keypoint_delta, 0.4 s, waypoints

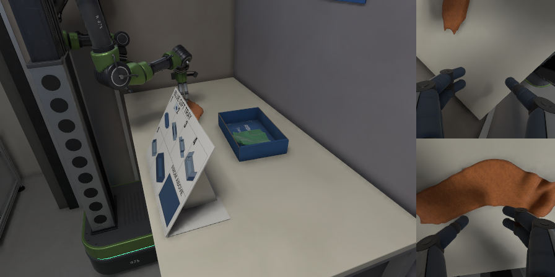R -149 551 1274, 1 100 -3, 27 -3 -96, 56, tips 0 -37 145, 12 36 147, -12 36 147. L -403 512 1369, 34 93 15, -59 34 -74, 66, tips 0 42 146, 12 -41 146, -12 -41 147. Base. Camera 625, -2 53 85, 100 4 0

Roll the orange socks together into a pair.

R462518606488500488515499509t500499500i500500500m500500500 L500500500498502497503499504t500500500i500500500m500500500 B500500500
